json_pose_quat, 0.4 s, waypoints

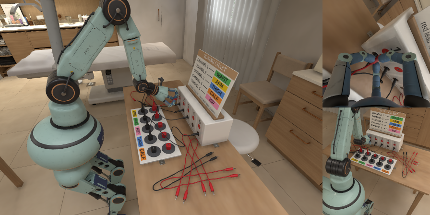R 505 104 78, 80 13 -59, 33 -91 25, 11, tips 0 -12 132, 12 7 130, -13 7 132. Base. Camera 232 -704 612, 18 80 -57, 97 -24 -2
{"arm": {"position": [0.505, 0.104, 0.078], "rotation": [0.035, 0.866, 0.212, 0.452], "gripper": 0.011, "thumb": [0.000, -0.012, 0.132], "index": [0.012, 0.007, 0.130], "middle": [-0.013, 0.007, 0.132]}, "base": [0.000, 0.000, 0.000]}

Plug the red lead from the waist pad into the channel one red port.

{"arm": {"position": [0.512, 0.100, 0.075], "rotation": [0.035, 0.865, 0.209, 0.455], "gripper": 0.008, "thumb": [0.000, -0.009, 0.130], "index": [0.012, 0.007, 0.131], "middle": [-0.011, 0.005, 0.132]}}
